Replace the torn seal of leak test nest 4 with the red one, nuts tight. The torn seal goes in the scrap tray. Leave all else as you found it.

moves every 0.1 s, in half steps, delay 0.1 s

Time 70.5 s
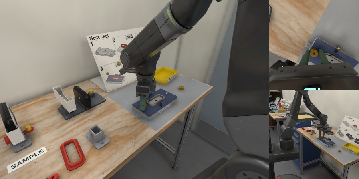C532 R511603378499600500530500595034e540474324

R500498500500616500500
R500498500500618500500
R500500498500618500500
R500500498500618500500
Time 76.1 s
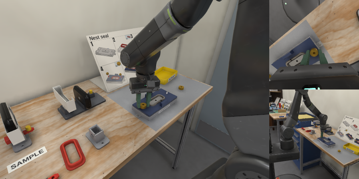C532 R511602378500600500403500476034e541474323

R502500498500532500500
R502502498498566500500
R502502498498592500500
R500500498500608498500
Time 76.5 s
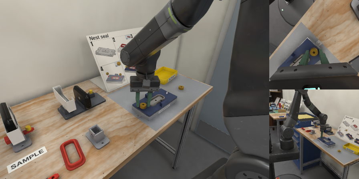C532 R511601378500600500400500492034e541474323

R502500498500616498500
R502500498500618500500
R502500500502618500500
R500500498502618500500
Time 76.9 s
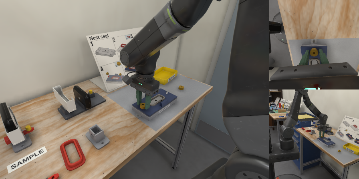C532 R511602378500600500435500576034e540474324

R500500498500618500500
R500500498500618500500
R502500498500616500500
R502500498500616500500
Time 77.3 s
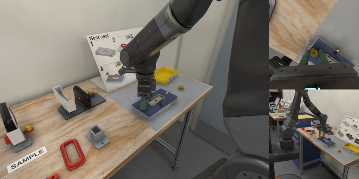C532 R511602378500600500518500598034e540474324

R502500498500618500500
R500500498500618500500
R500500500500618500500
R500500500500618500500
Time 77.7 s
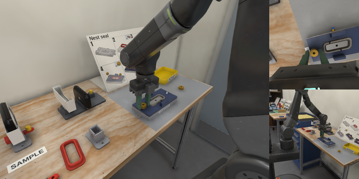C532 R511602378500600500588500548034e540474324

R502502498502618500500
R502500498502616500500
R500500498500616502500
R500500500500618502500
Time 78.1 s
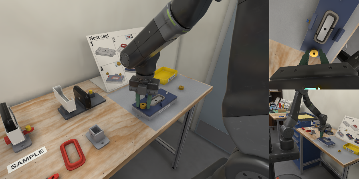C532 R511603378500600500592500462034e540474324

R502500498500618500500
R502500498500618500500
R500500498500618500500
R500500500500614500500
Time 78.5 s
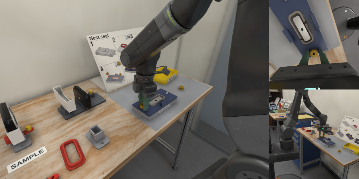C532 R511603378500600500528500404034e540474324

R500500500500600500500
R502500498500580500500
R502500498502546500500
hold
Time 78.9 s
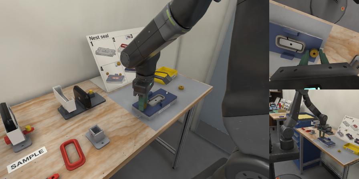C532 R511603378500600499455499411034e540474324

R500498498500502500500
hold
hold
R500500500500500500466
hold
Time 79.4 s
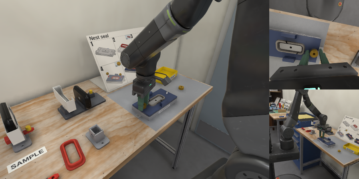C532 R511603378500600500449500414034e540474324

hold
R502498498
hold
hold
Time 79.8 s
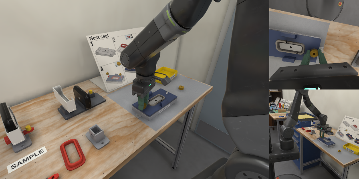C532 R511603378500600500449500414025e540474324

R502498498500496500500
R502498498500474500500
R502498498500446500500
R502498498500416500500
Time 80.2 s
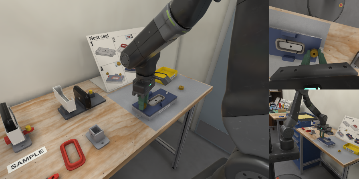C532 R511603378500600500456500410025e540474324

R502498498500394500500
R502498498500384500500
R502498498500384500500
R502498498500384500500
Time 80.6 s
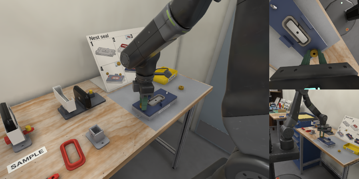C532 R511603378500600500528500404025e540474324

R502498498500382500500
R502498498500382500500
R502498500500382500500
R502498500500382500500
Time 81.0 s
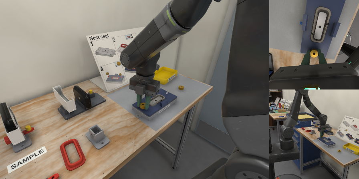C532 R511603378500600500587500451025e540474324

R502498500500382500500
R500498500500382500500
R500498500500382500500
R500498500500382500500
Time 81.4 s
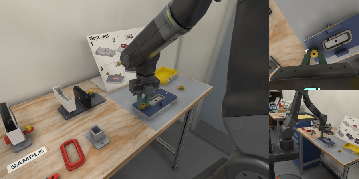C532 R511603378500600500593500538025e540474324

R500498500500384500500
R500498498500384500500
R500498498500382500500
R500498498500382500500
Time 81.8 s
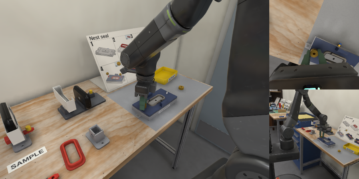C532 R511603378500600500518500598025e540474324

R500498498500382500500
R500498498500382500500
R500498498500382500500
R500498498500382500500
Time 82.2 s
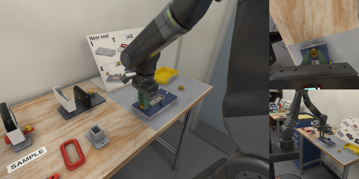C532 R511603378500600500444500583025e540474324

R500498498500382500500
R500498498500384500500
R500498498500388500500
R500498498500406500500
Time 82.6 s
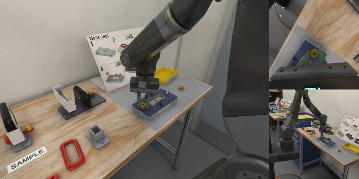C532 R511603378500600500400500497025e540474324

R502498498500430500500
R502498498500462500500
hold
R502498498500498500500
